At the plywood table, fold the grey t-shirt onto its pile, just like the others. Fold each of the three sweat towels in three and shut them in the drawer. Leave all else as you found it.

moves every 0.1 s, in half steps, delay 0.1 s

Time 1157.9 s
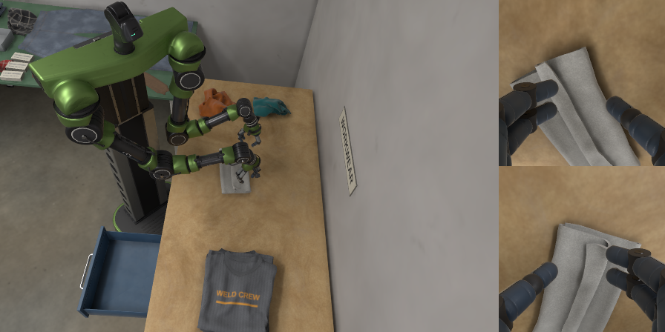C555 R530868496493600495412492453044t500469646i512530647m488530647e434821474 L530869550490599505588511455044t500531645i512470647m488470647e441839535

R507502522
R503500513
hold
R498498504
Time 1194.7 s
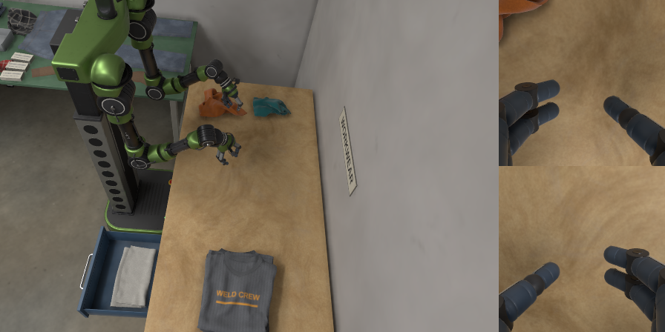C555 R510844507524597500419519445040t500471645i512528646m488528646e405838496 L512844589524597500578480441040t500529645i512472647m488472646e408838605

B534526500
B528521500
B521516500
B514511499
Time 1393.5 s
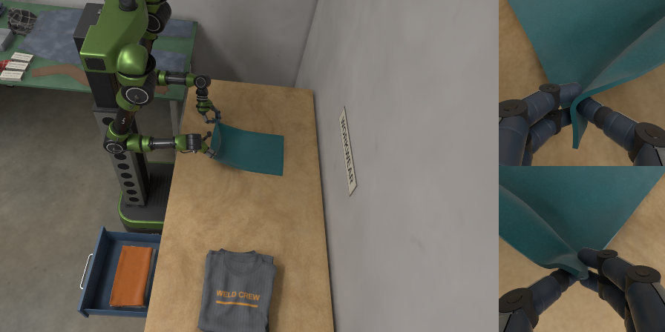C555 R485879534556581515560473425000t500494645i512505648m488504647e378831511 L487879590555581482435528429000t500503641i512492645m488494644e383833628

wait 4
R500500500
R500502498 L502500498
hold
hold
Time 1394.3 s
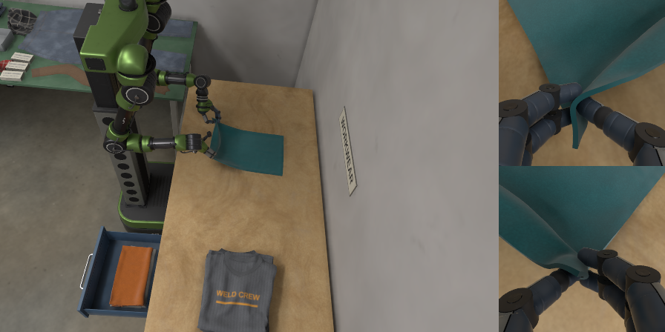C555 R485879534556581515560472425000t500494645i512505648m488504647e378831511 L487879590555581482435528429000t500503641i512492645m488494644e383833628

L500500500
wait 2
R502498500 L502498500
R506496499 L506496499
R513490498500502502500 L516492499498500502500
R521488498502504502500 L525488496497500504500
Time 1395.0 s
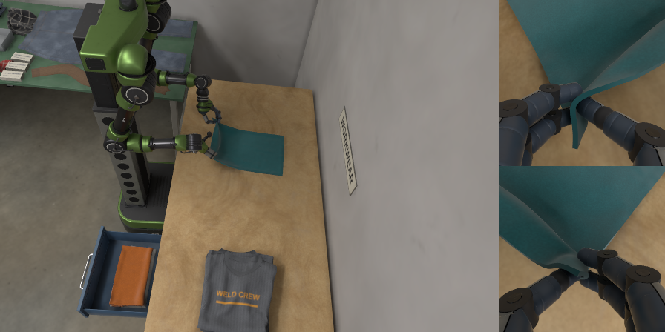C555 R485879534556581515560472425000t500494645i512505648m488504647e378831511 L487879590555581482435528429000t500503641i512492645m488494644e384833628

R529484495501506504500 L535484496497500506500
R538482494503508507500 L544482493497500508500
R542482493505510509500 L548482494499498508500
R544482493505510509500 L552484493498498510500
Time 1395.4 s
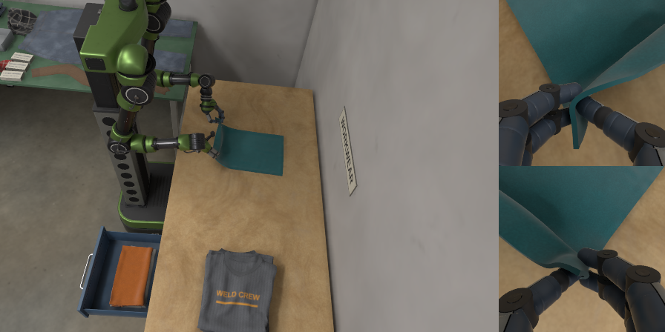C555 R489877533555582514558474423000t500494645i512505648m488504647e383833511 L492877589553582481435525429000t500503641i512492645m488494644e390835626

R546486494506512511500 L554486493496498511500
R545488496508514514500 L556488494494496513500
R548490494511516516500 L556488496493496515500
R548490494513516519500 L556490496493496515500
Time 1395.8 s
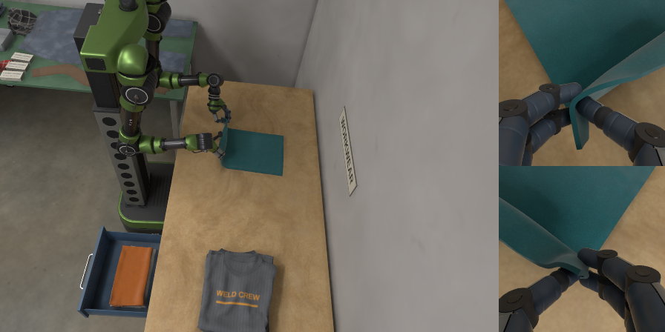C555 R497874532551585513554480418000t500494645i512505647m488504647e393835512 L501874588548585480434520427000t500503641i512492645m488494644e401837624

R548492494515516521500 L556492496491496517500
R547494496515514521500 L556494496491496517500
R547498496513514520500 L553498497493496517500
R545504496511512520500 L551502497493498517500
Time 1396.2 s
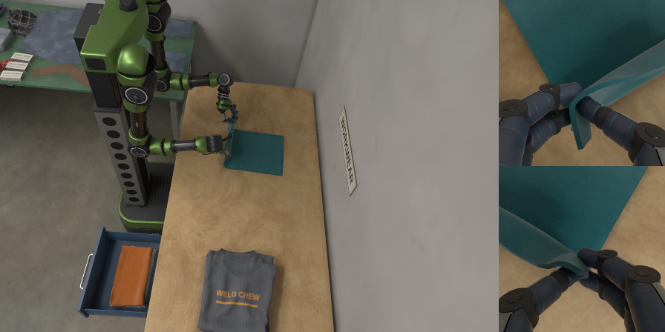C555 R505873532542589516548492413000t500494645i512505647m488504647e405838512 L510873587541588477434511425000t500503641i512492645m488494644e414838622

R543510495511512520500 L549512496495498517500
R541518495511510520500 L549518496495500517500
R540524495511510520500 L547526496495500517500
R540530495509510520500 L547528496495500517500
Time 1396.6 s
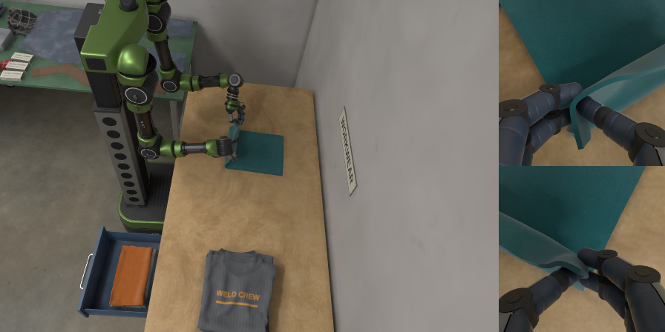C555 R512875531533593519543503410000t500494645i512505647m488504647e416838512 L518875586532591474435502424000t500503641i512492645m488494644e427837621

R541532495509508520500 L545530496497500518500
R541532495509508520500 L545532496497500518500
R541530497509506520500 L543530495497500518500
R540530495509506520500 L543530497497500518500
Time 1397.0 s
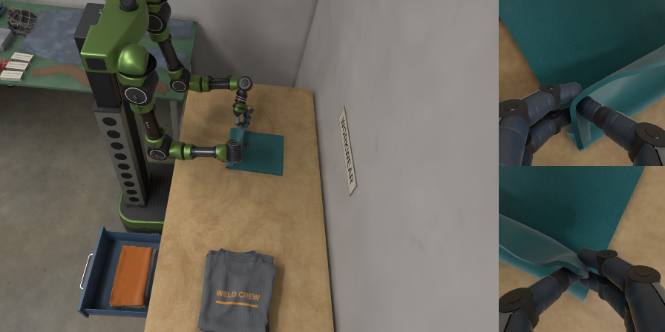C555 R519880530523595522538512408000t500494645i512505647m488504647e427838510 L526880586523593472435493425000t500503641i512492645m488494644e439835620

R540530495509506520500 L543530497497500518500
R538530494509506520500 L541532497497500518500
R537532496509504520500 L541532497497500518500
R535532496509504520500 L537532498499500518500
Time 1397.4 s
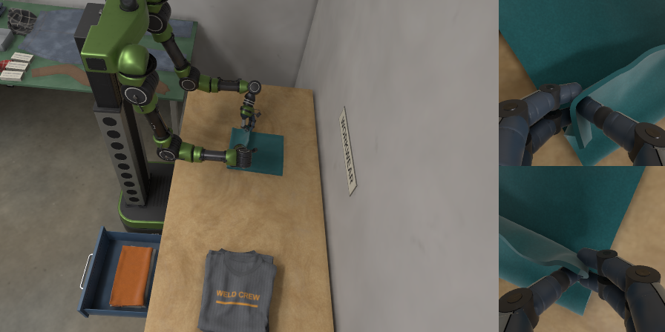C555 R525886530513596526533521408000t500494645i512505647m488504647e438836509 L533886585513595470436485425000t500503641i512492645m488494644e451831620

R533530498507502519500 L533528498499500516500
R527524497505502515500 L527524499500500514500
R519518497504502511500 L518516499498500510500
R511510498503502507500 L512510500499500506500
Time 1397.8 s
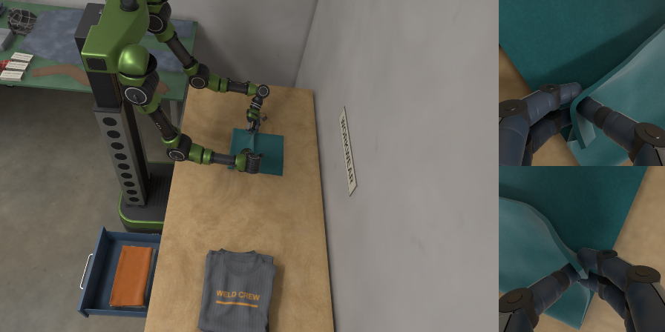C555 R531891529503595530529528408000t500494645i512504647m488504647e449832507 L539891585504595469437478425000t500503641i512492645m488494644e463825620

R504504499
hold
hold
hold
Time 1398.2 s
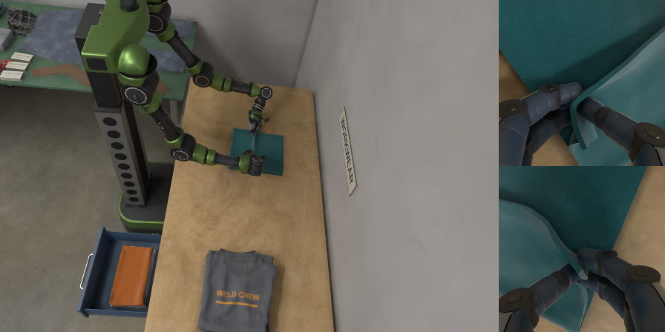C555 R532892529500595532527530409000t500494645i512504647m488504647e452831507 L540892585501595469438476425000t500503641i512492645m488494644e467822619

R500500500t500527483i500477487m500479488 Lt500483490
Rt500517489i500486492m500488493 L500498502t500491495i500509495m500508495
R500500498500500502500t500497497i500505497m500506498 L501498504t500508502i500495500m500494500
R503498496t500483500i500514499m500514499 L503498507t500520504i500486502m500484502
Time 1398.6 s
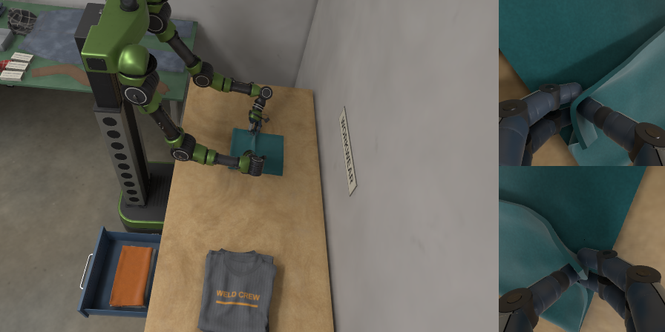C555 R532892529500595532527530409000t500494645i512505647m488504646e452831507 L541892585501595469438476425000t500504641i512491645m488493644e467822619

R503496494t500480501i500520500m500521501 L503498507t500523505i500484502m500483502
R503496492500500500500t500482502i500519501m500519501 L505498507i500488502
R503494492t500493501i500510501m500510501 L503496507t500507501m500494501
R503494492t500499500i500503500m500502500 L505492507t500501500i500499500
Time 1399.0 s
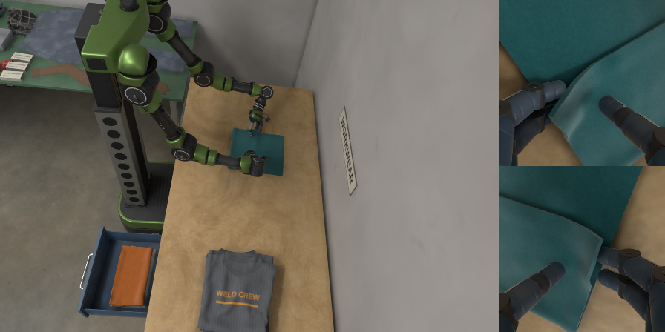C555 R533892528499595531527530409033t500474645i512524646m488524646e453830506 L542892586501595469438476425032t500525646i512477647m488477646e468822620

R503490494i500499500 L503490507
R503488494 L505488507
R503484494 L505484509
R503480494 L505480509
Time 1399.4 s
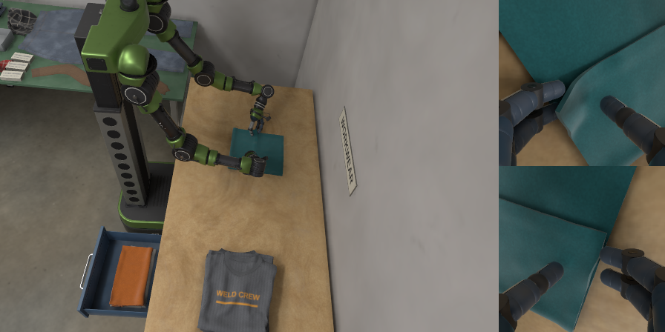C555 R534891527499595531527530409033t500474645i512524646m488524646e454830506 L543891587501595469438476425033t500526646i512476647m488475647e469821620

R503476494 L505476509
R503476494 L503476507
R501482496 L501482504
hold
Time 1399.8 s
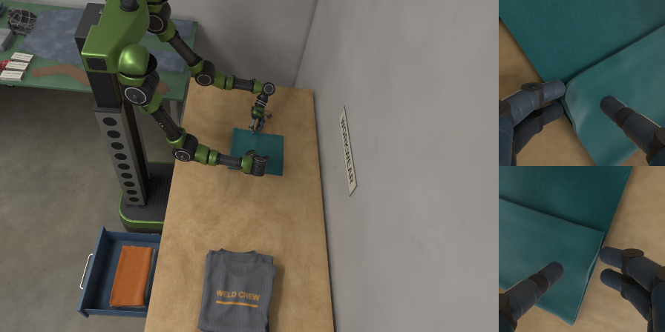C555 R535888526499595531527530409033t500474645i512524646m488524646e455830505 L544888588501595469438476425033t500526646i512476647m488475647e469821621

hold
R498498500
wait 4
L496496501
hold
hold
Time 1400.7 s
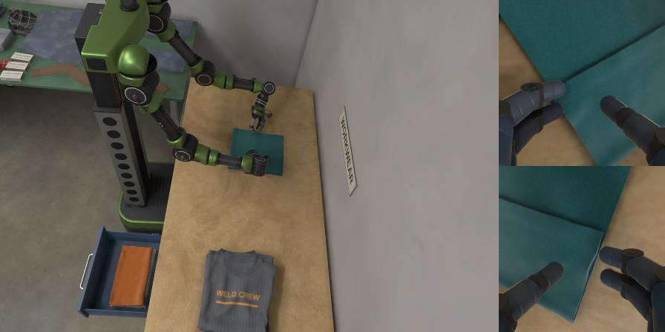C555 R535887526499595531527530409033t500474645i512524646m488524646e455829505 L544887588501595469438476425033t500526646i512476647m488475647e469821621

hold
R502498500500502500500 L500498500500498502500
R506496501498506502500 L504496501502494502500
R514492502497514504500 L510494500504484503500
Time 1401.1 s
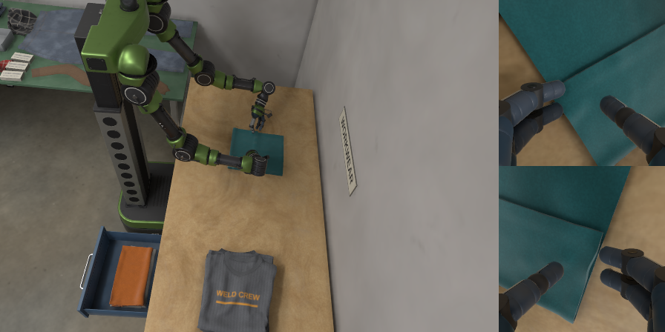C555 R535887526500595531526530408033t500474645i512524646m488524646e455829505 L544887588501595469438476425033t500526646i512476647m488475647e469821621

R520490501495520503500 L516490499505476505500
R528488503493528505500 L523488498505468507500
R532488504491532506500 L527486497507460507500
R538486505491536506500 L531486497507456507500
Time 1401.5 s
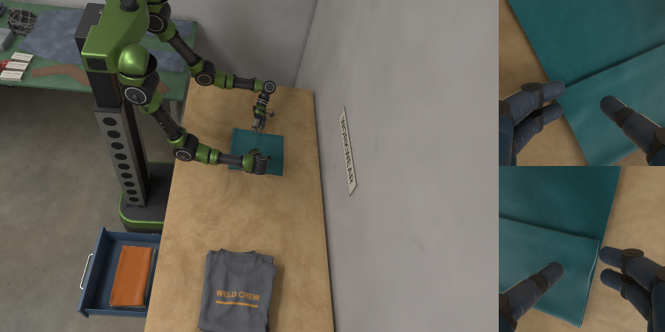C555 R539886526501596529515528405033t500474645i512524646m488524646e456829506 L547886588502596472450476417033t500526646i512476647m488475647e469821621

R540486503491540506500 L533486498507454507500
R540486503491540506500 L533486498506454509500
R540488503493540507500 L533486496507454507500
R540488503493540507500 L533488496507454507500
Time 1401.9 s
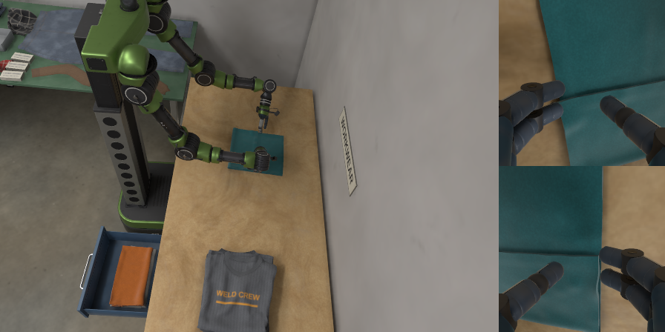C555 R545884526502597523493523403033t500474645i512524646m488524646e457828506 L552884588503597476474478406033t500526646i512476647m488475647e469821620

R540490503493540507500 L533490496507452507500
R538490503491540506500 L533492496507452507500
R538492503491540506500 L533492496507452507500
R538492503491540506500 L533494496507454507500
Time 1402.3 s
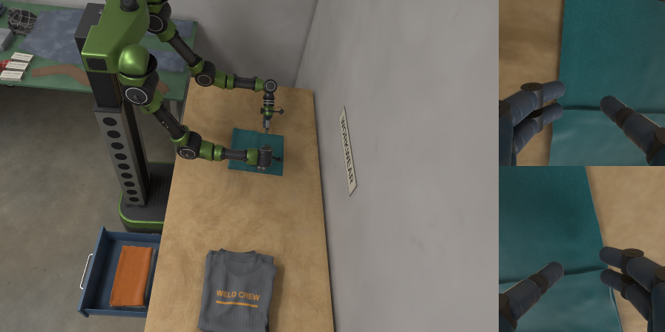C555 R552883526502598518471518406033t500474645i512524646m488524646e459827507 L558882587504598482500481402033t500526646i512476647m488475647e469820619

R538494505491540505500 L533494496507454505500
R538494505491540505500 L531496495507454505500
R536496504491542505500 L532496493507452505500
R536496504491540505500 L532494491507452507500
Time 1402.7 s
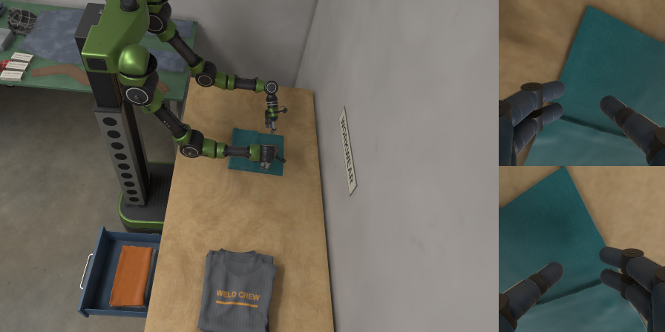C555 R559882527502599513450512414033t500474645i512524646m488524646e462826509 L564882586504599487526486405033t500526646i512476647m488475647e471820618

R536496502491540505500 L532496491509452508500
R538496503491540505500 L534496492509452506500
R536496502491542505500 L532496489509454506500
R536496504491542505500 L533496487507454505500
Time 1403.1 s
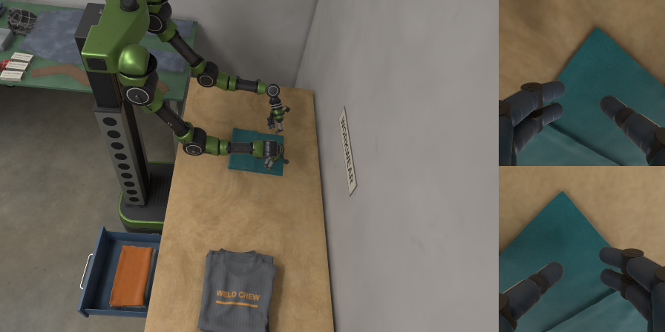C555 R565882527501600508431506428033t500474645i512524646m488524646e465824511 L570882585503600492551492415033t500526646i512476647m488475647e473818615

R536496504491540505500 L532494489507454505500
R536496504491540505500 L532496489509452506500
R536496504491538505500 L533496487509454506500
R530496503491536505500 L528498489509458506500
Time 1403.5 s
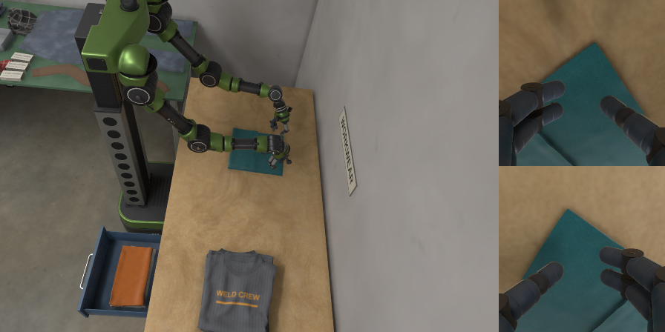C555 R571881528499600503417501445033t500474645i512524646m488524646e469821513 L575881584500600497572498431033t500526646i512476647m488475647e477814612

R526496503491532503500 L524496488508464503500
R518496501494524501500 L516498493508472503500
R512496502496516501500 L511496496506482501500
L505496497502490500500
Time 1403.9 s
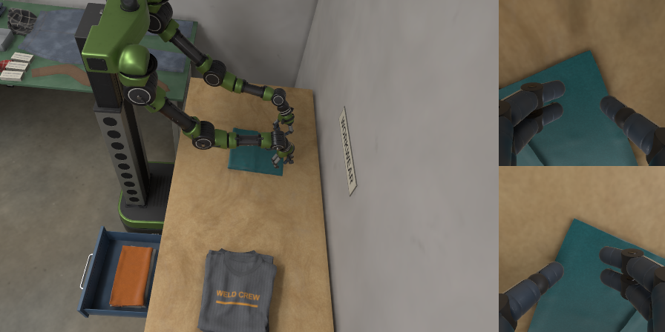C555 R575881528497600500408497460033t500474645i512524646m488524646e474818515 L579881582497600501584503446033t500526646i512476647m488475647e482808608

R502498502
L498498502500498500500
hold
hold
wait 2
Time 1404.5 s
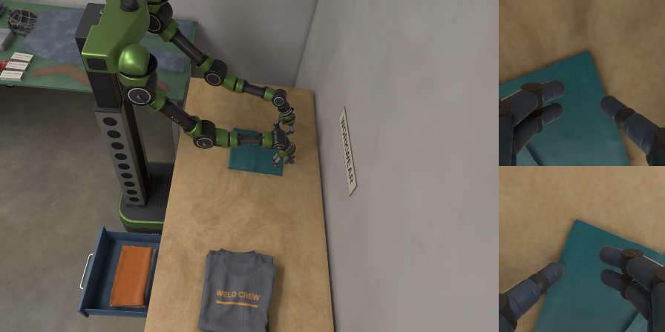C555 R576881528497600499408496462033t500474645i512524646m488524646e475817516 L580881582497600502586503449033t500526646i512476647m488475647e483807607

R496498499
hold
R494496501
R496496501
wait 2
R498500500
R498508500e504506501 L496508499e506504499
R498524500e504524501 L496524499e506520499
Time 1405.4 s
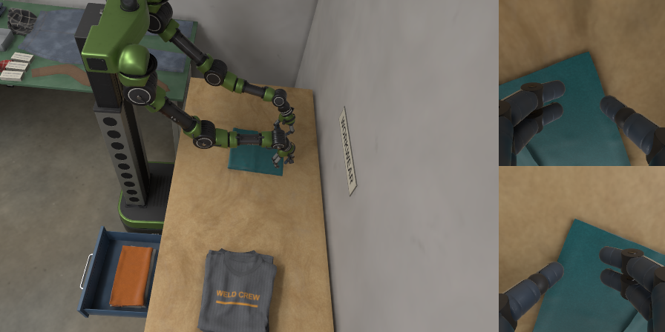C555 R576881528497600499408496462033t500474645i512524646m488524646e475817516 L580881582497600502586503449033t500526646i512476647m488475647e483807607

R498542500e504540501 L496542499e506536499
R498552500e504550501 L498552502e506546499
R498550502e504550501 L498550502e506546499
R498536502e504536501 L498536502e506534499
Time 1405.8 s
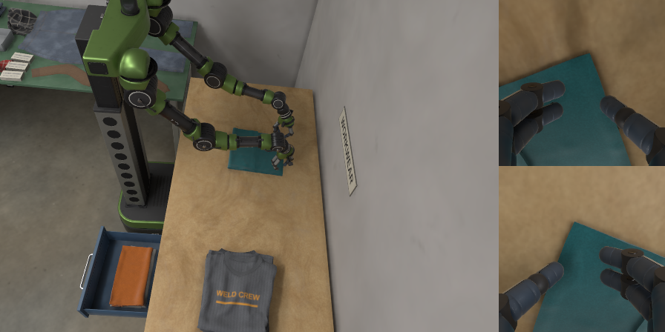C555 R576887528497600499408497462033t500474645i512524646m488524646e475822516 L580887582497600502586504449033t500526646i512476647m488475647e483812607

hold
hold
hold
hold
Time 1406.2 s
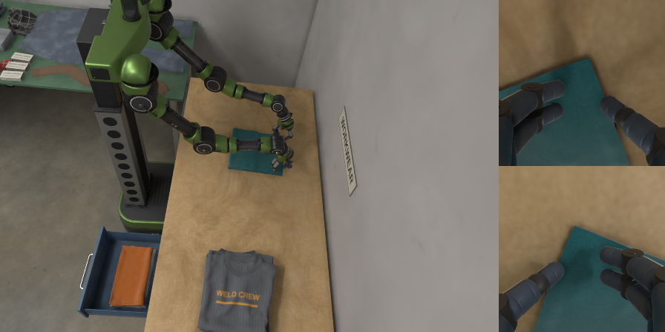C555 R576892528497600499408497462033t500474645i512524646m488524646e475828516 L580892582497600502586503449033t500526646i512476647m488475647e483817607

R498498500
hold
R498498500
R498502500 L498500502
R498504500 L498504502
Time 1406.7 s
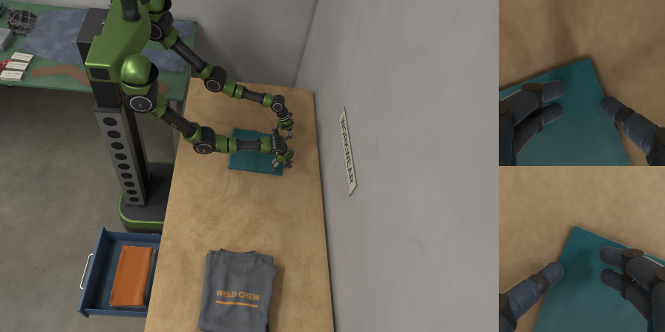C555 R576892528497600499408496462033t500474645i512524646m488524646e475827516 L580892582497600502586503449033t500526646i512476647m488475647e483817607

R498508500 L500508502
R498510502 L502510502
R498514502 L502512502
R498514502 L499512504
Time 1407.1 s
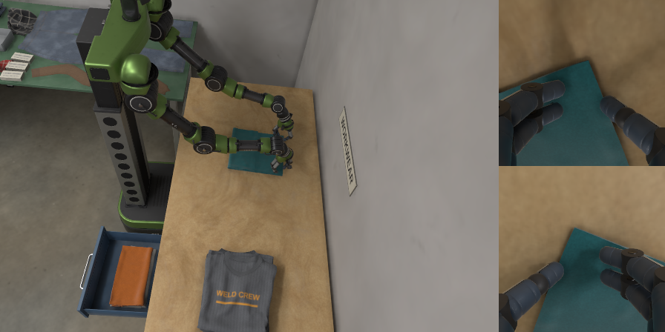C555 R576893528497600499408496462033t500474645i512524646m488524646e475827516 L580893582497600502586504449033t500526646i512476647m488475647e484816607

R498512500 L499512504
R498510500 L499508504
hold
hold
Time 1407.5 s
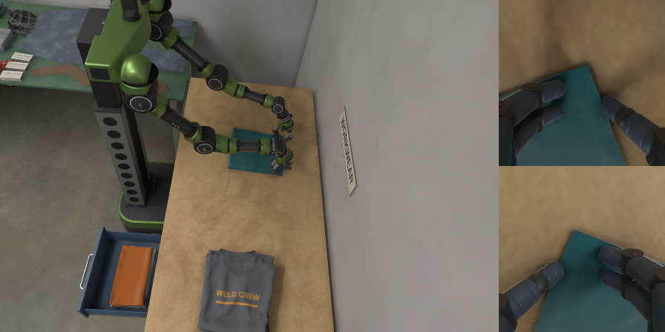C555 R576895528497600499408496462033t500474645i512524646m488524646e475827516 L581896582497600502586504449033t500526646i512476647m488475647e486814607

L496500499
Lm500501500
hold
hold
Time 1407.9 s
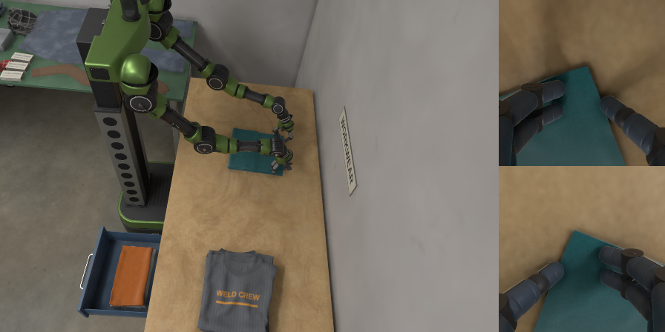C555 R576896528497600499408496462033t500474645i512524646m488524646e476827516 L581896582497600502586504449033t500526646i512476647m488476647e486814607

R496500499t500505500i500496500m500496500 L494500501t500495500i500505500m500506500
R494502499 L493500503
Ri500496500m500496500 L491500505t500495500i500505500m500506500
R492500499t500504500i500496500m500496500 L491500505t500495500i500505500m500506500
R492500499t500504500i500496500m500496500 L491500505t500495500i500505500m500506500
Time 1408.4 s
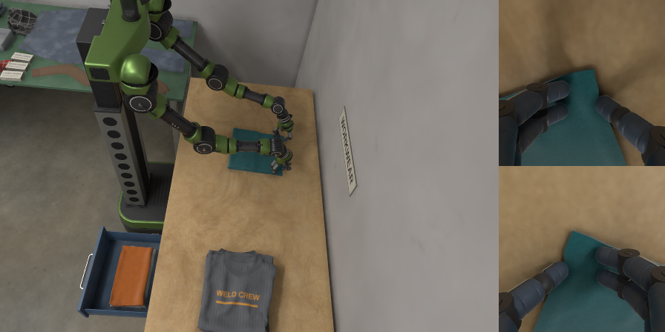C555 R576896528497600499408497462025t500479645i512521646m488521646e475827516 L580896583497600502586504449023t500521646i512481646m488481647e486814607

R492500499t500504500i500496500m500496500 L491500505t500495500i500505500m500506500
R492500499t500505500i500496500m500496500 Lt500495500i500505500m500506500
R492500499t500505500i500496500m500496500 L491500505t500495500i500505500m500506500
R492500497t500505500i500496500m500496500 L491500505t500495500i500505500m500506499
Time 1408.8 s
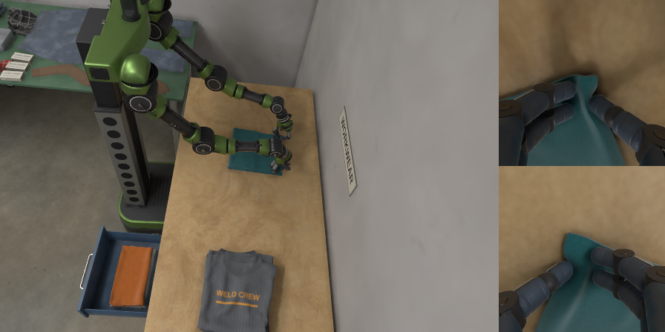C555 R575896527497600499408497462016t500484645i512516646m488516646e474828516 L580896583497600502586503449011t500515646i512487646m488486647e484816608

R492500497t500505500i500496500m500495500 L491500505t500495500i500505500m500507499
R492502497t500505500i500496500 L491500505t500494499i500505500
R492502499t500505500i500496500m500495500 Lt500494500i500505500m500506500
Rt500505500i500496500m500495500 Lt500493499i500505500m500506500
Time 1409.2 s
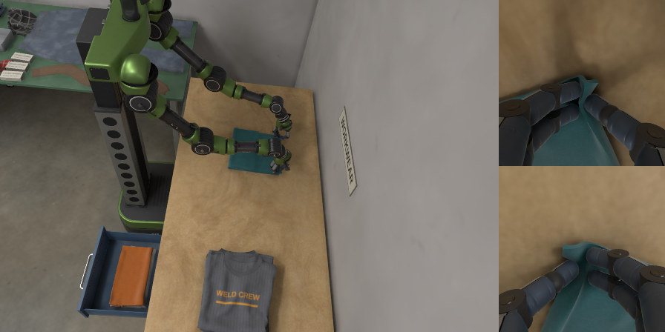C555 R574896527497600499408497462006t500489646i512512646m488512646e473829515 L579896584497600502586503449002t500511646i512492647m488492647e483818608

Rt500506500i500496501m500495500 Lt500498499i500505500m500506500
Rt500506499i500496500m500495500 L495502503i500506500m500507499
Rt500505499i500495500m500494500 Li500507499
Rt500502499i500494500 Lt500485494i500509496m500510495
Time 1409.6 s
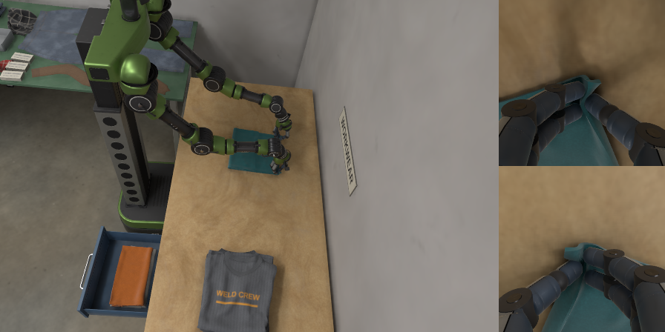C555 R573896527497600499408497462000t500492647i512509647m488509647e473829515 L578896584497600502586503449000t500512647i512495648m488495648e482818608

Ri500494500m500498499 Lt500474487i500515491m500517490
Ri500493499 Lt500467481i500521487m500523486
Rt500504499i500497499m500497499 Lt500469481
Rt500514493i500490495m500489495
Rt500524487i500483491m500481491
Rt500530481i500477487m500476487
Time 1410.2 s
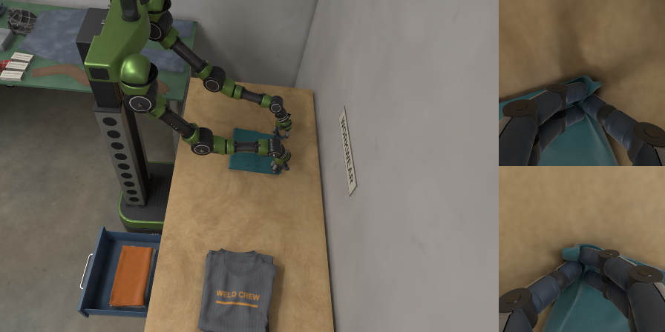C555 R573896527497600499408496462000t500491647i512506647m488507647e473829515 L578896584497600502586503449000t500509646i512496647m488497647e482818608

hold
hold
Rt500527483i500485491
hold
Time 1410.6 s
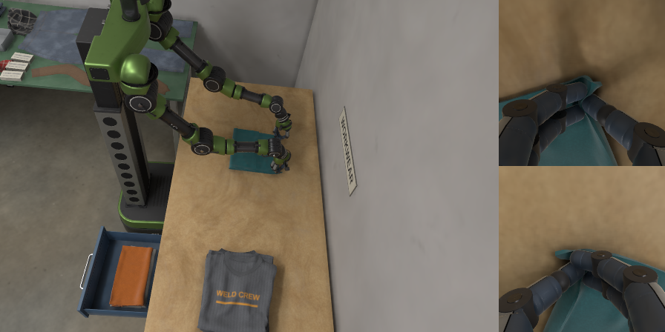C555 R573896527497600499408497462000t500494645i512498644m488507646e473829515 L578896584497600502586503449000t500509646i512496647m488497647e482819608

R494498499 L496498501
R492496499498500498500 L491496503500500498500
R484490499499502496500 L483490503501502496500
R475484502499502494500 L475482504499502494500
R467474502499502492500 L467474504497504491500
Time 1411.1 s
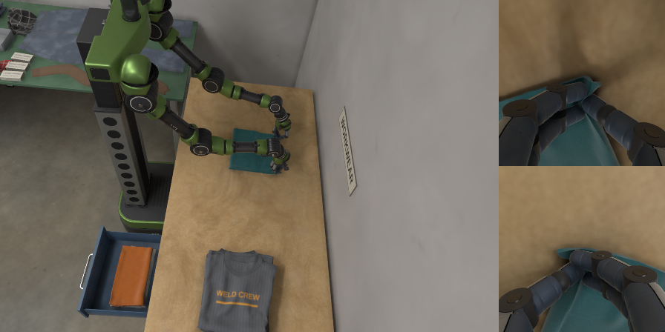C555 R572895527498600499407498462000t500494645i512498644m488507646e471830515 L577895584498600502586503449000t500509646i512496647m488497647e480820609

R459466505500500490500 L459466505496504489500
R453462504498500487500 L452462506496504489500
R448462505498500487500 L448462507496504489500
R446462505498500487500 L446462507496504489500
